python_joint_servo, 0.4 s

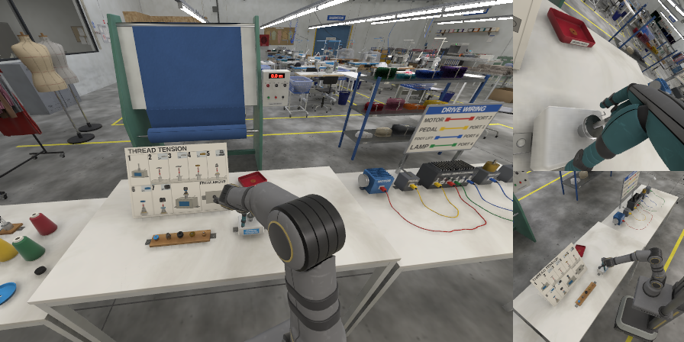R joints 7 16 15 110 128 -50 -83, 501 -40 72, 0 0 -100, 54 -84 0, 59, tips 13 -10 104, 13 87 104, 5 37 62. Torso joints 526. Base. Camera 22 126 636, 77 -30 -57, -37 -93 0
arm.servo_j([0.121, 0.273, 0.259, 1.919, 2.235, -0.865, -1.447])
arm.gripper.move(0.059)
arm.move_thumb(0.013, -0.010, 0.104)
arm.move_index(0.013, 0.087, 0.104)
arm.move_middle(0.005, 0.037, 0.062)
torso.move(0.526)
base.move(0.000, 0.000, 0.000)

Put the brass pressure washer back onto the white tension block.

arm.servo_j([0.134, 0.226, 0.270, 1.898, 2.285, -0.901, -1.502])
arm.gripper.move(0.040)
arm.move_thumb(0.013, 0.003, 0.105)
arm.move_index(0.013, 0.073, 0.105)
arm.move_middle(0.005, 0.037, 0.061)
